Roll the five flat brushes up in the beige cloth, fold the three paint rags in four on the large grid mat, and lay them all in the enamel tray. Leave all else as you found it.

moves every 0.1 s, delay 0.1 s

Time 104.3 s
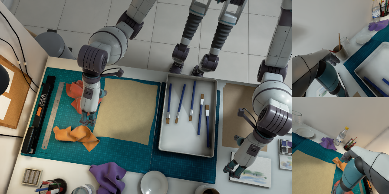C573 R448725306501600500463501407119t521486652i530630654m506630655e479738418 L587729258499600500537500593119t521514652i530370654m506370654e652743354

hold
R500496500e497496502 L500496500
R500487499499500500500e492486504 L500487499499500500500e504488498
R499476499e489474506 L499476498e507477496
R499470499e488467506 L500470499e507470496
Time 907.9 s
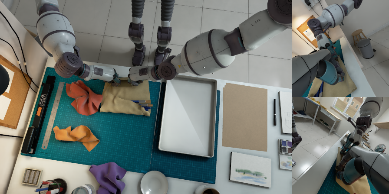C573 R456755348513599499599487492000t523551651i530570653m506572653e380701449 L488754348487599500599513499000t521451654i530439654m506440654e599622352

Rt500504499
hold
R500499499m500499500 L500499499
R500497499501500499500i500496499 L500496499501500500500
R501494498502501499500 L500494498502500500500
R501493498502501499500i500495499 L499493498502500501500
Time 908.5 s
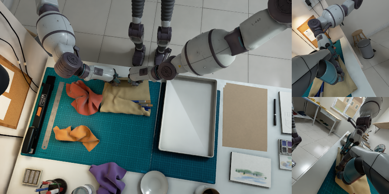C573 R456754348514599500599486492000t523551651i530570653m506571653e380701449 L488753348487599501599513499000t520450654i530438655m506441654e599621352

R500493498502501499500t500505499 L499493498502500501500
R500493498502501499500m500499500 L500493499502500501500
R501493498501501499500 L500493498t501498499i500498500m500495500
R501493498501502498500t500506498i500495498m500498499 L500494499502500500500t501499499i501497500
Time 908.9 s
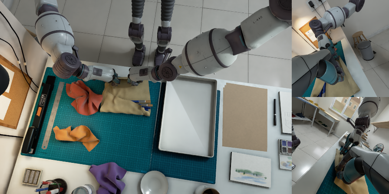C573 R456751347515599502598486490000t522551651i530570654m506570653e380700448 L487750347486599503599514500000t520450654i530438655m506441654e598618351

R500494499i499494498 L500494499502500500500t500499499i501497500
R500497499501501499500 L499496499i501497500
R500500500501500500500m500499500 Lt501496499i500497500
Ri500494498 Li500497500
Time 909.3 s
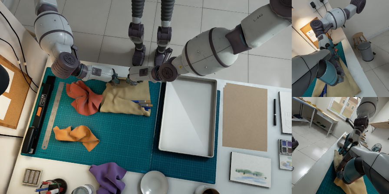C573 R456749347517599503598484488000t522551651i529570654m506569653e380700447 L487748347486599505599514500000t520452654i530438655m506436654e597615351

Li500497500
Li500497500
Li500497500
Li500497500
Li501497500
Li501497500
Li501497500
Lt500497499i500497500
Li500497500
Li500497500
Li500497500
Li500497500
Lt501496499i501497500
Li501497500
Li501497500
Lt501497499i500497500
Li500497500
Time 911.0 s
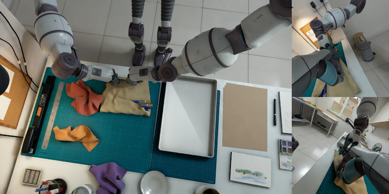C573 R456749347516599504598484488000t522551651i530570654m506569653e380700447 L487748347486599505599514500000t520452653i530438655m506436654e597615351

Li500497500
Lt501496499i500497500
Li500497500
Li500497500
Li501497500
Li501497500
Li501497500
Li500497500
Lt500497499i500497500
Li500497500
Li500497500
Li501497500
Li501497500
Li501497500
Li500497500
Li500497500
Li500497500
Li500497500
Li500497500
Li500497500
Li501497500
Li501497500
Li501497500
Li500496500
Li500496500
Li500496500
Li500497500
Li501497500
Li501497500
Li501497500
Li500496500
Li500496500
Li500496500
Li500497500
hold
Li501497500
Li501496500
Li501496500
Li500496500
Lt501497499i500496500
Li500497500
Li501497500
Li501497500m500501500
Lt501496499i500497500
Li500497500
Lt501497499i500496500
Li501496500
Li501496500
Li501496500
Li500496500
Li500496500
Li500496500
Li501497500
Li501496500
Li501496500
Li500496500
Li500496500
Li500496500
Li501496500
Li501496500
Li501496500
Li500496500
Li500496500
Li500496500
Li501496500
Li501496500
Li501496500
Li500496500
Li500496500
Li500496500
Li501496500
Li501496500
Li501496500
Li500496500
Li500496500
Li500496500
Li501496500
Li501496500
Lt500497499i501496500
Li500496500
Li500496500
Lt501497499i500496500
Li501496500
Li501496500
Li501496500
Li500496500
Li500496500
Li500496500
Li501496500
Li501496500
Li501496500
Li500496500
Li500496500
Li500496500
Li501497500
Li501494501
R500500500500500499500 L498500500500494500500t501499499i501491502m500499500
R499500500500500498500 L496499501500487499500t501500499i501494500m500498500
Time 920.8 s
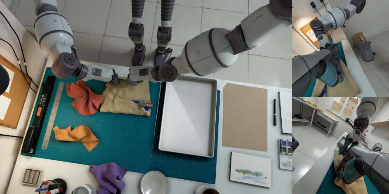C573 R456749347516599504598484488000t522551651i530570654m506569653e380700447 L487748347486599505599514500000t519451653i531438655m506437654e597615351

R499500500500500497500 L495499502500482498500t500505500i501492500m500494500
R499499500499500497500 L494497502500481498500t500503501i500493501m500497501
R499500500499500497500 L494498502500481498500t500505501i499494500m500495500
R499500500499500496500 L494498502500481498500
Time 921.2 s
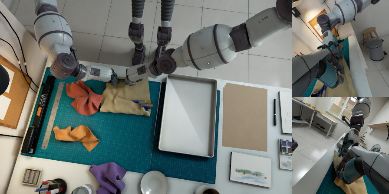C573 R456749347520598503597480488000t522551651i530570654m506569653e381701448 L485747348488599503596511525003t520454653i532428656m505432655e606625355

R499500500500500496500 L494498502500481497500t501505500i499496499m500493500
R499500501500500497500 L494498501500481497500t501501500i500499499m500498500
R499500501500500497500 L493498501499482498500t501503500i500497499m500496500
R498501500500501497500 L494499502499482498500i500499500e500527507
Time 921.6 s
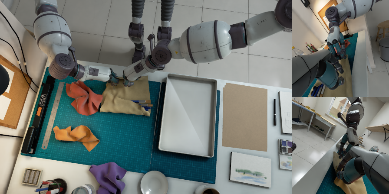C573 R456749347525597502596475488000t522551651i530570654m506569653e381701449 L483747348491600501587507549011t520458653i531426655m505427654e612638359

R498501500500501497500 L494499501499481498500t501505500i499495500m500494500e495523504
R499500500499500496500 L493498501500481498500t501501500i499499500m500498500
R499500500499500496500 L493498501500481498500t500504500i499496500m500495500
R499500500500500497500 L493498502499481497500t500502500i500498500m500498500
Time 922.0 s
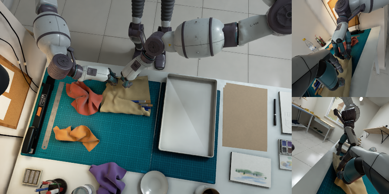C573 R455749347530596502595471488000t522551651i530570654m506569653e381702451 L481746348494600500573505568018t521461653i530423654m505423654e611648362

R499500500500500497500 L493499503499481497500t500505500i500495500m500495500
R499500500499500497500 L493499502500482497500t500502500i500499500m500499500e479515497
R499501501500500496500 L491502501500485498500t500504500i500496500m500496500e479513497
R498500501500500496500 L490505501499489499500t500502500i500498500m500498500e480513498
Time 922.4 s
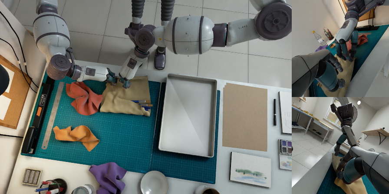C573 R455749347535594501593466488000t522551651i530570654m506569653e382703452 L478746349498600499551502586025t521465653i530419654m505419654e604656362

R498501501499500495500 L489509503499491499500t500505500i500495500m500495500
R499500501499501495500 L489509502499492499500t500507500i500493500m500493500
R499500500 L492509502499495500500t500508500i500493500m500493500
R499500500500500499500 L497510501i500495500
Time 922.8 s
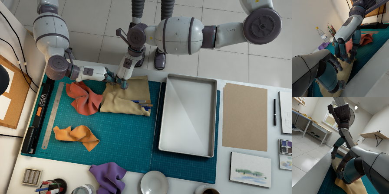C573 R455749347541591500591460487000t522551651i530570654m506569653e383705454 L474749350499600498539502592038t521471653i530413654m505413654e597662361

L500510500499500501500i500497500
L501510500499500501500
L501507500
L500503500499500500500
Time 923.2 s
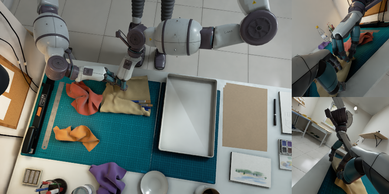C573 R455749347541591500590459488000t522551651i530570654m506569653e383705454 L473753350498600497539504592045t521475653i530409654m505410654e596665363

hold
hold
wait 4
L500500502500501500500
L500501503500502500500t501496500i500502500m500501500
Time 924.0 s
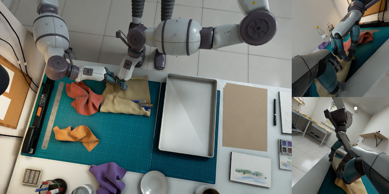C573 R455749347541591500590459488000t522551651i530570654m506569653e383705454 L473753350498600496539504592045t521475653i530409654m505410654e596666363

L500501504500503500500t501499500i500501500
L500500504t500496500i500504500m500504500e501496498
L500500504500502500500t500496500i500504500m500504500
L500500503500503500500i500504500m500504500
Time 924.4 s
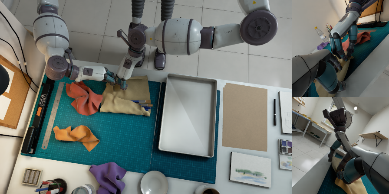C573 R455749347541591500590459488000t522551651i530570654m506569653e383705454 L473754352498600496541504591041t521473653i530410654m505411654e596665363

L500500503500503500500i500504500m500504500
L500500503500502500500t500498500i500504500m500504500
L500500504500502500500t500497500i500504500m500504500
L501501504500502500500i500505500m500504500
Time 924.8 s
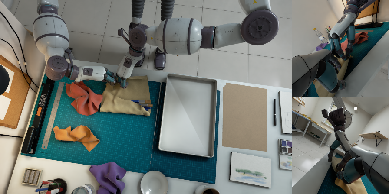C573 R455749347541591500590459488000t522551651i530570654m506569653e383705454 L473753353498600496545504589032t521469653i529415654m505416654e597664363

L502500503t500497500i500505500m500503500
L504501503500501501500t500497500i500505500m500503500
L505500502t500497500
L506500502t500497500m500503500
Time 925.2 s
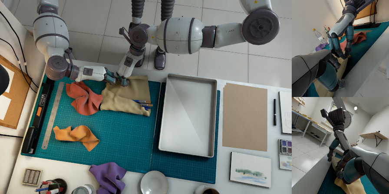C573 R455749347541591500590459488000t522551651i530570654m506569653e383705454 L474754354497600496546505589026t522466653i529420655m505420654e598664363

L506500501t500497500i500501500
L506501501499499500500t500497500i500502500m500502500
L506501501t500501500i500501500m501500500
L505500501500500501500t500497499i500503499m500501500
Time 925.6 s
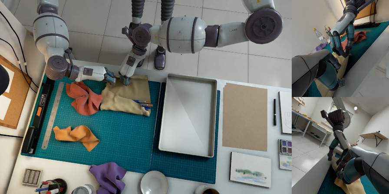C573 R455749347541591500590459488000t522551651i530570654m506569653e383705454 L477754355497600496546506588018t522462653i529423655m505423654e601665364

L503500501t499500500i500501500
L502500501500500500500m500499500
Lt500497500i500503500m500501500
Lt501492498i500506498m500503499
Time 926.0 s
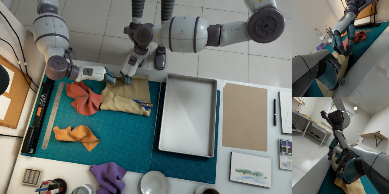C573 R455749347541591500590459488000t522551651i530570654m506569653e383705454 L478754355496600495546506589017t521462653i529425655m506424654e602665365

Lt501489498i500507498m500504499
Lt500503501i500498501m500499501
Lt499505502i500494502m500498501
hold
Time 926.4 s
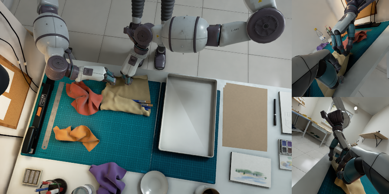C573 R455749347541591500590459488000t522551651i530570654m506569653e383705454 L478754355496600495546506589005t522454652i529430653m506426654e602665365

hold
hold
hold
L503500500
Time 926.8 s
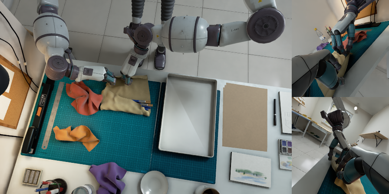C573 R455749347541591500590459488000t522551651i530570654m506569653e383705454 L478754355496600495546506589015t521460653i529424655m506424655e602665365

L506500501t500499500i500501500e505497500
L508500501e506497501
L508500501e507498502
L507500501499500501500e507498503
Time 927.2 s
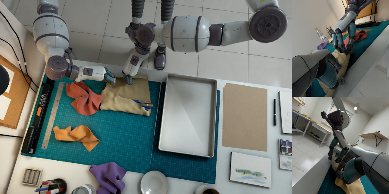C573 R455749347541591500590459488000t522551651i530570654m506569653e383705454 L481754355496600495546506589014t521459653i529425655m506424655e604664365

L507500501m500501500
L507500501
L508501501500499500500
L508501501
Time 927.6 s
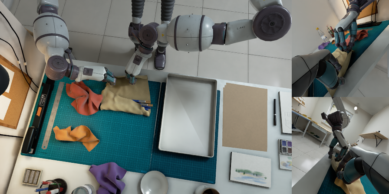C573 R455749347541591500590459488000t522551651i530570654m506569653e383705454 L483754356495600494546507589014t521459653i529425655m506425655e607663367

L508500501t500499500i500501500
L507500501
L507500501500499500500
L507500501
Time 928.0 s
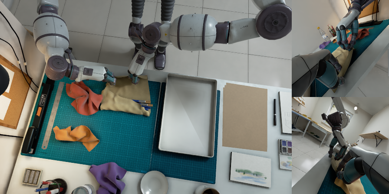C573 R455749347541591500590459488000t522551651i530570654m506569653e383705454 L487754356495600494545507589012t521458653i529426655m506425655e610663368

L507500502501499500500
L506500502501499500500
L506500501
L507500500500498500500
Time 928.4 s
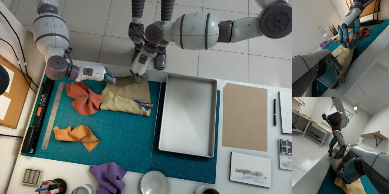C573 R455749347541591500590459488000t522551651i530570654m506569653e383705454 L489754357495600495544507590012t521458653i529426655m506425655e613663369

L507500500m500501500e504497501
L507501501
L507500501500499499500
L507501502
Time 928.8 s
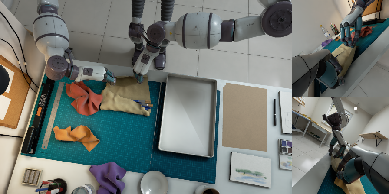C573 R455749347541591500590459488000t522551651i530570654m506569653e383704454 L492754357495600495542507590012t521458653i529426655m506426655e615662370

L506500501500499500500
L504500500500499500500
L502500500
hold
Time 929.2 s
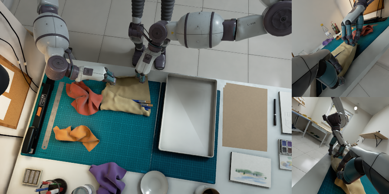C573 R455749347541591500590459488000t522551651i530570654m506569653e383705454 L494754357496600495541506591012t521458653i529426655m506426654e617662371

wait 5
R500500500500500501500 L500500500500499500500t500499500i500502500
R501500500501501503500 Lt500495499i500504499m500501500
R501499500501501504500 L500499501501498500500t501491498i500507498m500503499
R501499500500501504500 L500499500501498500500t501488496i500508497m500504498
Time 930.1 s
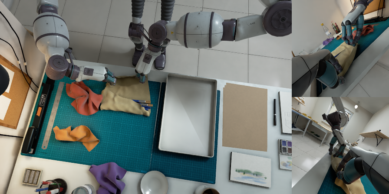C573 R455749347539592501591462487000t522551651i530570654m506569653e383704453 L494754357496600495540506592007t522456653i529429655m506427654e617663371

R501499499500501503500 L500499500500497500500i500506498m500504499
R501499499500501503500
R501499499500501504500 L499500501500498500500
R501499500501501504500 L499499500501498500500
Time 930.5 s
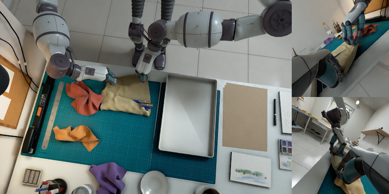C573 R455749347534594500593467485000t522551651i530570654m506569653e382703453 L495754357496600495537506593000t522450651i529431654m506431653e616663371

R501499500501501503500 L500496499
R500498499501502503500 L500492498502499499500t501494499
R500498498501502503500 L500491497502500499500e498490494
R500499498501501503500 L500491497502500499500i500505498
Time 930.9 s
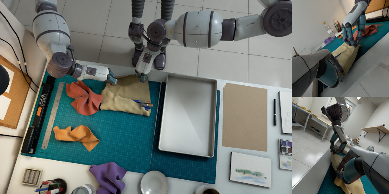C573 R455748347530595501594471483000t522551651i530570654m506569653e381702453 L494752357497600497535504594000t522450651i529431654m506431653e616663371

R500499499502501503500 L500491497502500499500t501494498i500506498m500501499
R501499499502501503500 L500492497503500499500i500507498
L500494498
Lm500501500
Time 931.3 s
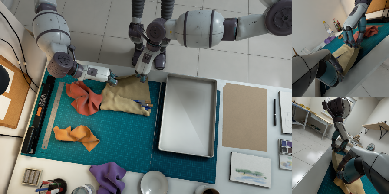C573 R455748346525597503595476481000t522551651i530570654m506569653e380701451 L494748356498600500535500594000t522450652i530431654m506432652e616659369

hold
hold
Lt501493498
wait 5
R500494496502502502500 L500489492503499499500
R501489492505503504500 L500478485507498498500
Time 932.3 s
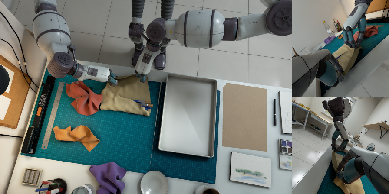C573 R455748346525597503595476481000t522551651i530570654m506569653e380701451 L494748356498600501535500594000t522450652i530431654m506433653e616659369

R501485489506504505500 L499470480509497498500e499473488
R502487489506504504500 L499473482509498498500e498474488
R501486488505503502500 L499475481507499499500e498477490
R500485486505502500500 L499478480506499499500e498480492
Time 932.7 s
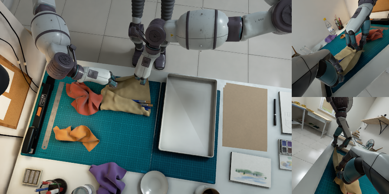C573 R455743342520598509595483475000t522551651i530570654m506569653e380699445 L494738350500599511532489594000t522450652i530431654m506433653e615650365

R500486485506502500500 L499480480505500498500
R500487484506502500500 L499481479504500498500
R500489483505502500500 L500484477505500498500
R499491482505502500500 L500487475505500499500
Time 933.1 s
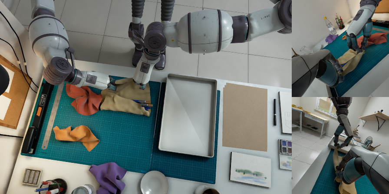C573 R455737337520597516595486471000t522551651i530570654m506569653e382697437 L494730342503598518531482593000t522450652i530431654m506433653e614643362

R500491481505501499500 L499488474505500499500e494486494
R500493481505501499500 L499490475504500498500e492486493
R500494481505502500500 L499491473504500498500e491489493
R500497480505502500500 L500496473505500499500e491494494
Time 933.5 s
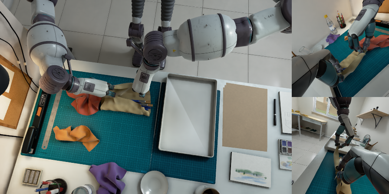C573 R455733329521595523594487468000t522551651i530570654m506569653e386695428 L494724332505597525531475592000t522450652i530431654m506433653e612637359

R499499479506502500500 L500498471504500499500e491495495
R499498478505502500500 L500498471504500499500
R500501479505502501500 L499502473504500498500
R500505481505501501500 L500506473504500498500
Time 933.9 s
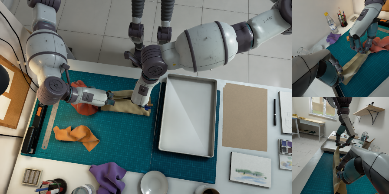C573 R455732322522593529593489465000t522551651i530570654m506569653e390692418 L494723322507595531530469590000t522450652i530431654m506433653e608635357

R500505480505501500500 L499508474504500499500
R499505480505502500500 L500508473504499499500
R500509482505502500500 L500511475504500498500e483503494
R500511483505502501500 L500514477504500498500e481504494
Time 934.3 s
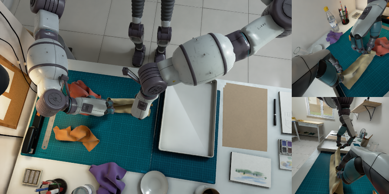C573 R455734314523590536592492462000t522551651i530570654m506569653e397689409 L494725311509592537530462588000t522450652i530431654m506433653e602636355

R499513484505502501500 L500517478504500499500e481507495
R499511485504501500500 L499516480504500499500
R500508491503501500500 L500510487
L500504495i500507498
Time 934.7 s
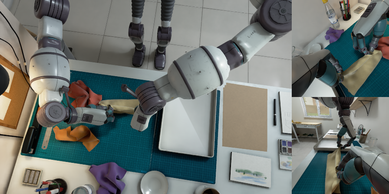C573 R455739307524587543591495459000t522551651i530570654m506569653e403686401 L494732301511589544528454584000t522450652i530431654m506433653e594639353

hold
R500499501499500501500
Lm500501500
hold
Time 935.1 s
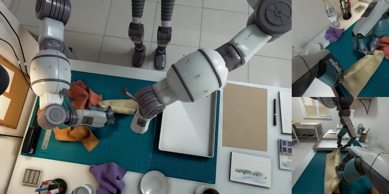C573 R455740306524587544591496459000t522551651i530570654m506569653e405686400 L494733300511589544528454584000t522450652i530432654m506433653e593640352

R499501498
hold
R500500499
hold
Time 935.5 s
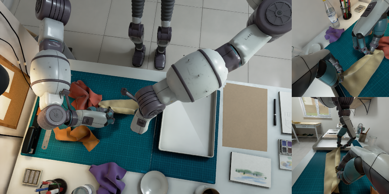C573 R455740306524587544591496459000t522551651i530570654m506569653e405686399 L494733300511589544528454584000t522450652i530432654m506434653e593640352

hold
L500500500t501492497
hold
hold
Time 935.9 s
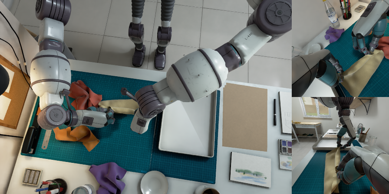C573 R455740306524587544591496459000t522551651i530570654m506569653e405686399 L494733300511589544528454584000t522450652i530432654m506434653e593640352

hold
hold
hold
hold
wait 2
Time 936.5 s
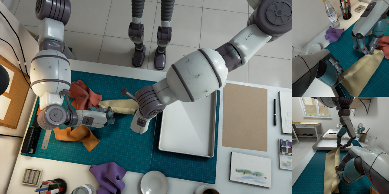C573 R455740306524587544591496459000t522551651i530570654m506569653e405686399 L494733300511589544528454584000t522450652i530432654m506434653e593640352

hold
hold
hold
hold
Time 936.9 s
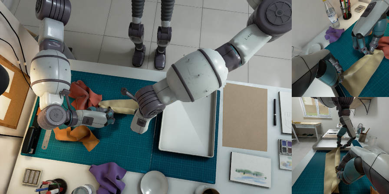C573 R455740306524587544591496459000t522551651i530570654m506569653e405686399 L494733300511589544528454584000t522450652i530432654m506434653e593640352

hold
hold
hold
R500505496502500500500 L500507494502500499500
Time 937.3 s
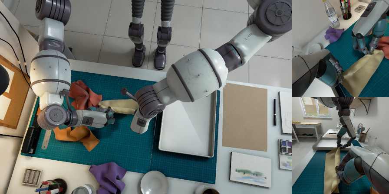C573 R455740306524587544591496459000t522551651i530570654m506569653e405686399 L494733300511589544528454584000t522450652i530432654m506434653e593640352

R500511492504501500500 L500515489504500499500
R500514489505501500500 L499520486504500499500
R499515489505501500500 L500520485503500499500
R500511490504500501500 L500518487503500499500
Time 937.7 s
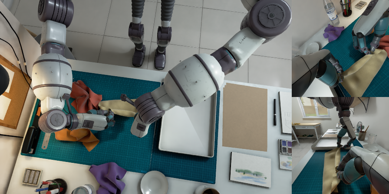C573 R455744303524585547590498457000t522551651i530570654m506569653e409683395 L494738297512587548528450582000t521450652i530432654m506434653e588643352

R500510494504499502500 L501518489503500499500
R501508495503499502500 L500518491502500499500
R500508496503499502500 L500516490501500499500
R500508497503499502500 L500515494502500499500e485505499
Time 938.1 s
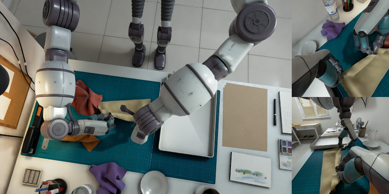C573 R455748300523582553591501458000t522551651i530570654m506569653e417678387 L494745292513584552527446580000t521450652i530432654m506434653e580648352

R501508497503499503500 L500511496502500499500
R501507497502499503500 L500508497501500499500
R501506498502499503500 L501508498501500499500
hold
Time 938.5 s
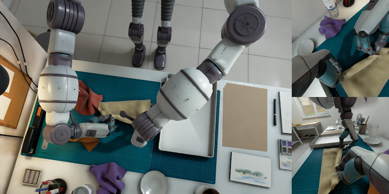C573 R455751299520580556591506459000t522551651i530570654m506569653e424673381 L494750290515582555526443578000t521450652i530432654m506434653e575650352

R501501500500500501500
L499500500
hold
R500500499
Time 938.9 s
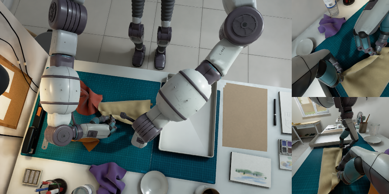C573 R455752299519580557591508459000t522551651i530570654m506569653e426672380 L494751289515582555526443578000t521450652i530432654m506434653e573651352

hold
hold
L501500499
R499500500500499501500t500504499i500495499 L500499499499500500500t501494499i499506498m500499501
